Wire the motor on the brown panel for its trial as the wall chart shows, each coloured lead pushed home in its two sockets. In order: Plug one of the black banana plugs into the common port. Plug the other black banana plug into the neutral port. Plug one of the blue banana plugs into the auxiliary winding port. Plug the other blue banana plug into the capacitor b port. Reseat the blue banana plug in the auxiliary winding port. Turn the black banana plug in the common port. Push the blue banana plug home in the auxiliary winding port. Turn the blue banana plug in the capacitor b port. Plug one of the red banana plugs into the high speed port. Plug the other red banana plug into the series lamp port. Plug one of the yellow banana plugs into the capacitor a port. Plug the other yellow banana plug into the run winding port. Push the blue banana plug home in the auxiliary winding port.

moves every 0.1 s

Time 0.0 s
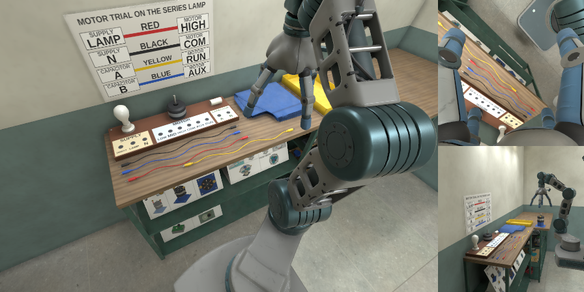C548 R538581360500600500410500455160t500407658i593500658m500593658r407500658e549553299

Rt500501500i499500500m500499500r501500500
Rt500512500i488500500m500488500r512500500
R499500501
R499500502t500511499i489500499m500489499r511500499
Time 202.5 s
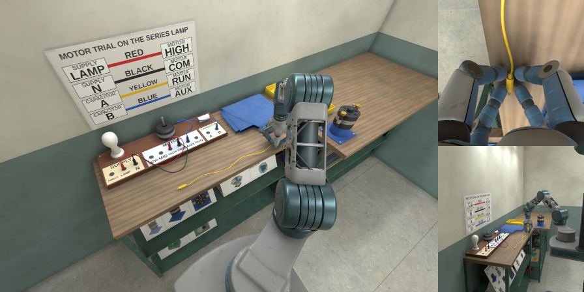C548 R568685424511599507525491596025t500478657i521500657m500522657r478500658e554578362

R500489500499501501500
R502481500
R504475501
R506473502
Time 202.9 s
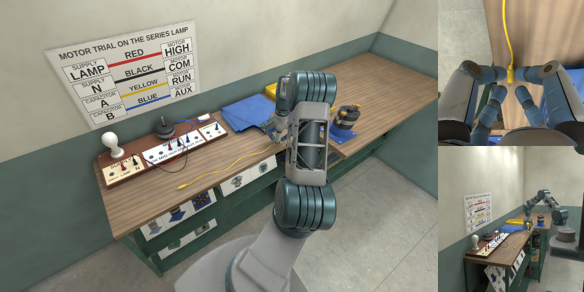C548 R568678424510599506526492596025t500478657i522500657m500522657r478500658e554575359

R507476503
R506481504
R506486503
R504492502
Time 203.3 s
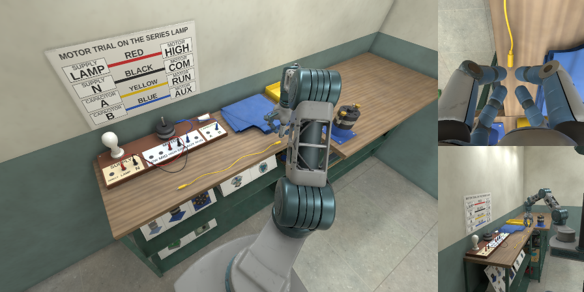C548 R571669425510599506526492596025t500478657i522500657m500522657r478500658e554573358

hold
hold
hold
R498507499
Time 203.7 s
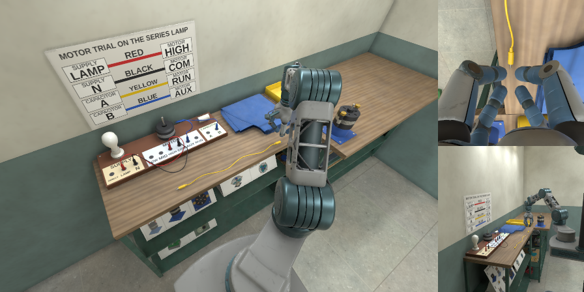C548 R571669425510599506526492596025t500478657i522500657m500522657r478500658e555573358

R496515499500501499500
R494522498500502499500
R494524497500502500500
R494523497500502500500
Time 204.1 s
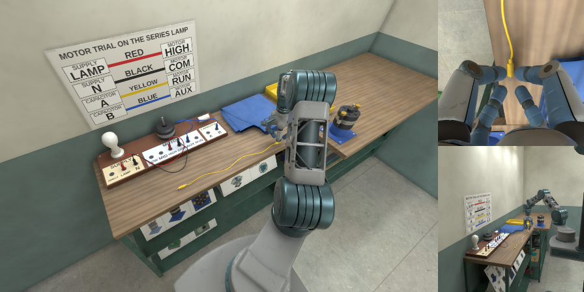C548 R569678424511599505528492596025t500478658i522500657m500522657r478500658e554575360

R495521497
R496517498500501500500
R499512499
R501508500
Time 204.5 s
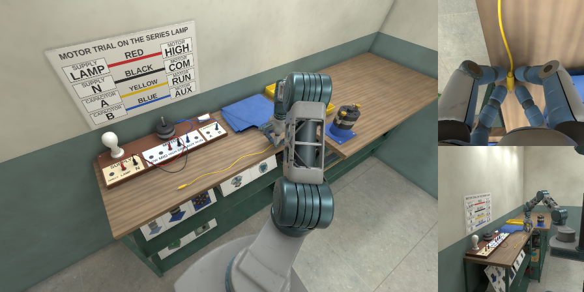C548 R568685424511599505530492595025t500478658i522500657m500522657r478500658e553578362

R501505500
R500502500
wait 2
Rt500505500i496500500m500495500r505500500
hold
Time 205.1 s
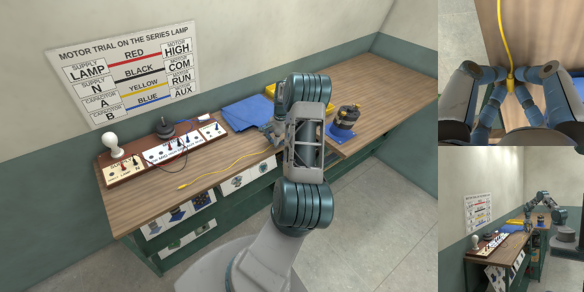C548 R568686424511599505530492595023t500479658i521500657m500522657r479500658e553578363

Rt500505500i496500500r506500500
Rt500505500i496500500m500495500r506500500
Rt500505500i496500500m500495500r506500500
Rt500505500i496500500m500495500r503500500
